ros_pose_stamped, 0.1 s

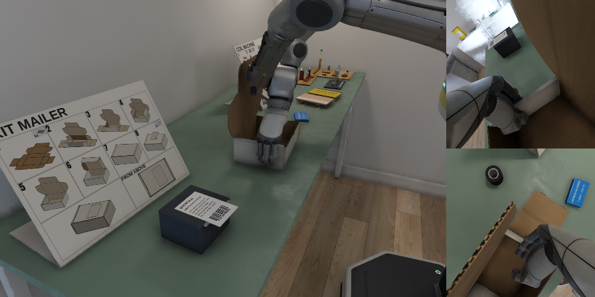R 605 -89 878, 13 83 -54, -2 -54 -84, 27, tips 15 29 134, 25 72 135, 7 72 135, -12 73 131. L 576 109 818, 0 -22 -98, -4 -98 22, 4, tips 17 -42 132, 25 -62 134, 6 -63 134, -11 -63 130. Base. Camera 405 978 1282, 30 -84 -45, -94 -33 0
right_pose: {position: {x: 0.6047, y: -0.0888, z: 0.8783}, orientation: {x: -0.876, y: 0.041, z: -0.051, w: 0.477}}
right_gripper: {position: 0.0270}
right_thumb: {thumb_x: 0.0150, thumb_y: 0.0287, thumb_z: 0.1340}
right_index: {index_x: 0.0249, index_y: 0.0718, index_z: 0.1353}
right_middle: {middle_x: 0.0068, middle_y: 0.0718, middle_z: 0.1352}
right_ring: {ring_x: -0.0116, ring_y: 0.0727, ring_z: 0.1314}
left_pose: {position: {x: 0.5758, y: 0.1095, z: 0.8177}, orientation: {x: 0.994, y: -0.020, z: 0.000, w: 0.108}}
left_gripper: {position: 0.0043}
left_thumb: {thumb_x: 0.0173, thumb_y: -0.0418, thumb_z: 0.1322}
left_index: {index_x: 0.0245, index_y: -0.0619, index_z: 0.1341}
left_middle: {middle_x: 0.0065, middle_y: -0.0626, middle_z: 0.1343}
left_ring: {ring_x: -0.0112, ring_y: -0.0626, ring_z: 0.1304}
base: {forward: 0.0000, left: 0.0000, turn_left: 0.000}

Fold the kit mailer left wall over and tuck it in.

right_pose: {position: {x: 0.6032, y: -0.0911, z: 0.8629}, orientation: {x: -0.874, y: 0.038, z: -0.044, w: 0.483}}
right_gripper: {position: 0.0402}
right_thumb: {thumb_x: 0.0151, thumb_y: 0.0288, thumb_z: 0.1340}
right_index: {index_x: 0.0308, index_y: 0.0987, index_z: 0.1356}
right_middle: {middle_x: 0.0069, middle_y: 0.0718, middle_z: 0.1353}
right_ring: {ring_x: -0.0156, ring_y: 0.0949, ring_z: 0.1341}
left_pose: {position: {x: 0.5784, y: 0.1071, z: 0.8106}, orientation: {x: 0.999, y: -0.020, z: 0.001, w: 0.038}}
left_gripper: {position: 0.0000}
left_thumb: {thumb_x: 0.0183, thumb_y: -0.0708, thumb_z: 0.1182}
left_index: {index_x: 0.0215, index_y: -0.0439, index_z: 0.1261}
left_middle: {middle_x: 0.0055, middle_y: -0.0526, middle_z: 0.1293}
left_ring: {ring_x: -0.0112, ring_y: -0.0595, ring_z: 0.1292}
base: {forward: 0.0000, left: -0.0001, turn_left: 0.000}
